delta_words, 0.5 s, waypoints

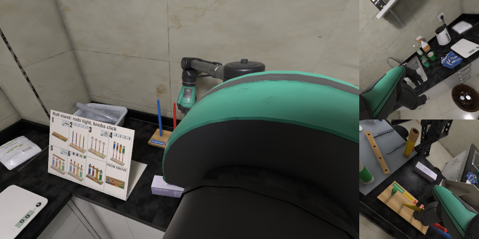R 54 484 668, 8 94 34, -22 35 -91, 3, tips 14 33 124, 16 60 125, 7 43 73, -10 40 65, -21 39 59. L -479 255 -180, 1 100 -1, 95 -1 -32, 30, tips 15 -24 125, 24 -69 126, 6 -69 126, -10 -41 66, -21 -39 59. Base. Head -63 38. Camera 1507, 0 62 79, 100 0 0

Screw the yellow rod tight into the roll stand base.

R left 1 down 1 away 1 cw 65 close 3t502513496i501490497m500500495r500500495l501500496 L right 0 close 1t500500500i500501500r500500500l500500499 B500500500
